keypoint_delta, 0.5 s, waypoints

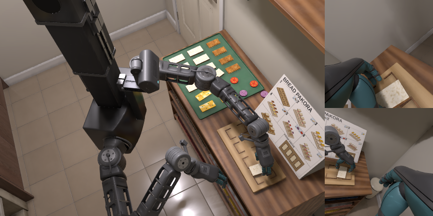R 4 1270 450, 0 100 0, 98 0 -21, 96, tips 15 -12 123, 21 106 124, 4 106 125, -13 107 122. L 256 1534 590, 1 100 0, -29 0 96, 63, tips 15 -8 125, 24 -86 126, 6 -85 126, -10 -41 66. Base. Camera 2404, -12 84 53, 99 14 0

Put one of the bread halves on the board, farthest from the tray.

R500500499 L499509500498501505500501496t500500500i500500500m500500500r500500499
